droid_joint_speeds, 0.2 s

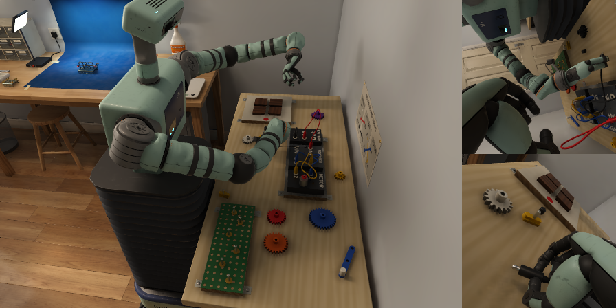R joints 74 1 -74 63 94 -55 -4, 401 214 30, -6 1 -100, 2 100 1, 1, tips 14 28 90, 17 47 91, 5 37 56. L joints 34 70 -9 77 -82 114 7, 481 364 250, 54 -58 -61, 66 74 -13, 14, tips 14 -21 90, 14 -58 92, 5 -37 62. Torso joints 258. Base. Camera 460 -849 907, -17 75 -64, 98 17 -6

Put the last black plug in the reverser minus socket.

[0.23, 0.21, -0.08, 0.50, -0.35, 0.06, 0.29, 1.00, 0.000, 0.000, 0.000, 0.000, 0.000, 0.000, 0.003, 0.000, -0.005, 0.00, 0.01, 0.01, 0.00, 0.00, 0.00, 0.01, 0.82, 0.000, 0.000, 0.000, 0.000, 0.000, 0.000, 0.000, 0.000, 0.000, -0.004, 0.000, 0.000, 0.00]
